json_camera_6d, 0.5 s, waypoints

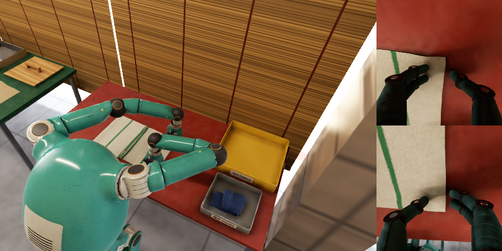R -177 227 1329, -11 68 73, 90 38 -22, 40, tips 0 -29 145, 12 28 146, -12 28 146. L -84 99 1459, -12 67 73, 89 41 -23, 40, tips 0 29 145, 12 -28 147, -12 -29 146. Base. Camera 1135, 4 -70 -72
{"right": {"position": [-0.177, 0.227, 1.329], "rotation": [0.425, -0.630, 0.650, 0.899, 0.380, -0.218], "gripper": 0.040, "thumb": [0.000, -0.029, 0.145], "index": [0.012, 0.028, 0.146], "middle": [-0.012, 0.028, 0.146]}, "left": {"position": [-0.084, 0.099, 1.459], "rotation": [0.449, -0.624, 0.639, 0.886, 0.405, -0.226], "gripper": 0.040, "thumb": [0.000, 0.029, 0.145], "index": [0.012, -0.028, 0.147], "middle": [-0.012, -0.029, 0.146]}, "base": [0.000, 0.000, 0.000]}

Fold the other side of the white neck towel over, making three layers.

{"right": {"position": [-0.181, 0.229, 1.333], "rotation": [0.424, -0.630, 0.651, 0.899, 0.381, -0.217], "gripper": 0.025, "thumb": [0.000, -0.020, 0.145], "index": [0.012, 0.021, 0.146], "middle": [-0.012, 0.022, 0.146]}, "left": {"position": [-0.088, 0.102, 1.465], "rotation": [0.448, -0.625, 0.639, 0.886, 0.407, -0.223], "gripper": 0.018, "thumb": [0.000, 0.025, 0.145], "index": [0.012, -0.019, 0.147], "middle": [-0.012, -0.022, 0.146]}, "base": [0.000, 0.000, 0.000]}
